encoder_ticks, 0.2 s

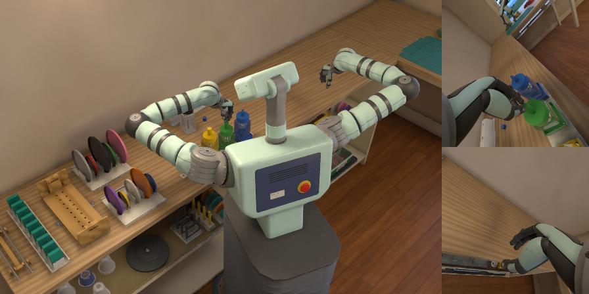R joints 70 114 -60 113 104 -57 50, 484 -459 202, 1 0 -100, 99 -13 1, 30, tips 13 18 104, 20 61 105, 6 61 105. L joints 89 55 -62 121 97 -74 51, 448 16 170, 0 0 -100, -52 85 0, 1, tips 13 -33 104, 20 -45 105, 5 -47 104. Torso joints 187. Base. Camera -902 561 1361, 68 -26 -68, -36 -93 0
2843,3349,1361,3328,3231,1394,2615,30,13,18,104,20,61,105,6,61,105,3063,2670,1342,3423,3152,1205,2624,1,13,-33,104,20,-45,105,5,-47,104,187,0,0,2048

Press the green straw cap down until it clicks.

2843,3349,1361,3328,3231,1394,2615,30,13,18,104,20,61,105,6,62,105,3056,2668,1339,3424,3141,1209,2624,2,13,-32,105,20,-47,105,5,-47,105,187,0,0,2048
